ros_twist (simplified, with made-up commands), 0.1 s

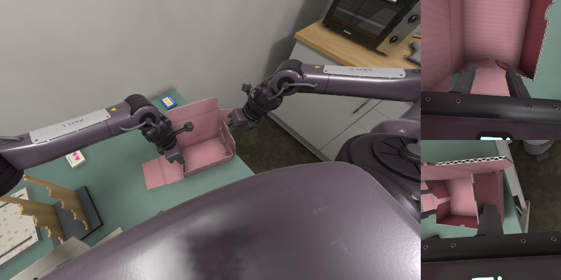R 400 -263 961, 22 34 -92, -6 -93 -36, 0. L 418 -44 902, -1 -17 -99, -100 7 0, 50. Base. Head -26 60. Camera 111 -31 1514, 45 -21 -87, -43 -90 0

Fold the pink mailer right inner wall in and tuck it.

right_twist: {linear: {x: 0.000, y: 0.000, z: 0.000}, angular: {x: 0.00, y: 0.00, z: 0.00}}
right_gripper: {position: 0.000}
left_twist: {linear: {x: 0.001, y: 0.003, z: 0.000}, angular: {x: 0.00, y: 0.00, z: 0.00}}
left_gripper: {position: 0.051}
cmd_vel: {linear: {x: 0.000, y: 0.000}, angular: {z: 0.00}}
head: {pan: 0.00, tilt: 0.00}
